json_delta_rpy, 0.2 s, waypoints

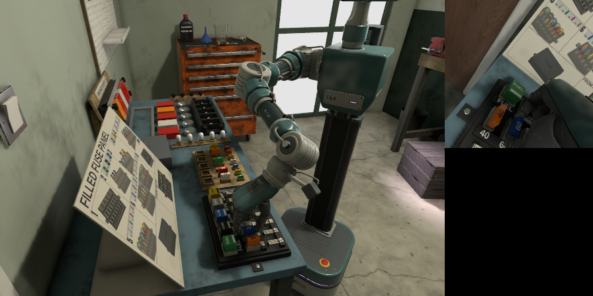R 699 -1 53, 1 0 -100, 77 -64 1, 13, tips 16 27 124, 15 65 125, 7 45 63, -10 43 56, -22 42 50. Camera 1115 226 556, -70 -51 -51, -59 81 0

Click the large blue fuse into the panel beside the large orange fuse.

{"arm": {"position": {"x": 0.6, "y": -0.4, "z": -0.3}, "rotation": {"roll": -0.1, "pitch": 0.3, "yaw": 0.0}, "grip": 0.15, "thumb": {"thumb_x": 0.0, "thumb_y": -1.8, "thumb_z": 0.1}, "index": {"index_x": 0.0, "index_y": 1.7, "index_z": 0.1}, "middle": {"middle_x": 0.0, "middle_y": 0.0, "middle_z": -0.1}, "ring": {"ring_x": -0.2, "ring_y": 0.3, "ring_z": -0.1}, "little": {"little_x": 0.7, "little_y": -0.9, "little_z": 0.4}}}
